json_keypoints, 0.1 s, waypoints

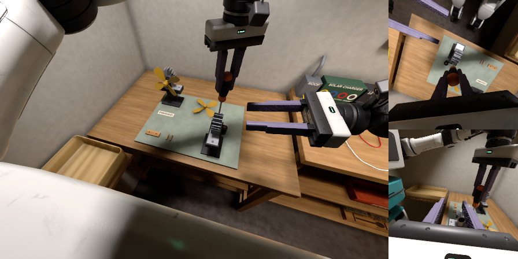R 410 -60 295, -1 97 -23, 100 1 0, 56. L 514 23 297, 1 -1 -100, -52 86 -1, 28. Base. Head 15 53. Camera 142 19 555, 58 16 -80, 26 -97 0
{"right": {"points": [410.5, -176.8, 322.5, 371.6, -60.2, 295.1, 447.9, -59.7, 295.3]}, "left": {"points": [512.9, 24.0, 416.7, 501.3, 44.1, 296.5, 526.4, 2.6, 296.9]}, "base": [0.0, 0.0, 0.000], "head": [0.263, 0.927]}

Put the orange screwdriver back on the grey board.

{"right": {"points": [410.2, -176.0, 322.9, 371.9, -59.3, 295.3, 448.2, -59.2, 295.3]}, "left": {"points": [513.2, 24.1, 416.3, 507.4, 41.6, 296.1, 520.0, 4.8, 296.4]}, "base": [-0.1, 0.0, 0.000], "head": [0.274, 0.915]}
